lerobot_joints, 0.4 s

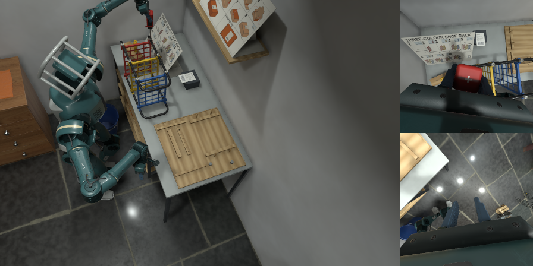R joints 116 70 -117 125 -95 94 -118, 367 -345 310, 3 -27 -96, -16 -95 26, 36. L joints 10 103 13 70 102 -91 -16, 393 639 524, 43 3 -90, 2 -100 -2, 42. Torso joints 444. Base. Camera 425 -958 1854, 15 49 -86, 99 -6 14
{"right_j1.pos": 116.2, "right_j2.pos": 69.9, "right_j3.pos": -117.2, "right_j4.pos": 124.9, "right_j5.pos": -94.8, "right_j6.pos": 94.4, "right_j7.pos": -118.5, "right_grip.pos": 33, "left_j1.pos": 10.4, "left_j2.pos": 103.4, "left_j3.pos": 12.7, "left_j4.pos": 69.8, "left_j5.pos": 101.8, "left_j6.pos": -91.4, "left_j7.pos": -16.3, "left_grip.pos": 38, "t1.pos": 443.6, "forward.pos": 0.0, "left.pos": 0.0, "turn_left.pos": 0.0}

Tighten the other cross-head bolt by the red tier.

{"right_j1.pos": 116.3, "right_j2.pos": 69.8, "right_j3.pos": -117.2, "right_j4.pos": 124.9, "right_j5.pos": -94.7, "right_j6.pos": 94.4, "right_j7.pos": -118.4, "right_grip.pos": 33, "left_j1.pos": 8.6, "left_j2.pos": 104.1, "left_j3.pos": 12.9, "left_j4.pos": 69.1, "left_j5.pos": 102.8, "left_j6.pos": -91.4, "left_j7.pos": -17.2, "left_grip.pos": 29, "t1.pos": 443.4, "forward.pos": 0.0, "left.pos": 0.0, "turn_left.pos": 0.0}
